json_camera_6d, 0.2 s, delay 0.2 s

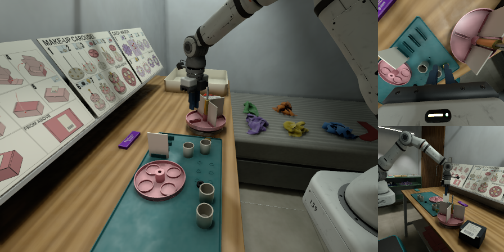R 20 -82 770, -2 87 50, 69 -35 63, 16. Camera 483, 2 -87 -50
{"arm": {"position": [0.020, -0.082, 0.770], "rotation": [-0.723, -0.353, 0.594, 0.690, -0.350, 0.633], "gripper": 0.016}}

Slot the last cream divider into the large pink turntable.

{"arm": {"position": [-0.042, -0.051, 0.723], "rotation": [-0.898, -0.233, 0.372, 0.438, -0.435, 0.786], "gripper": 0.016}}
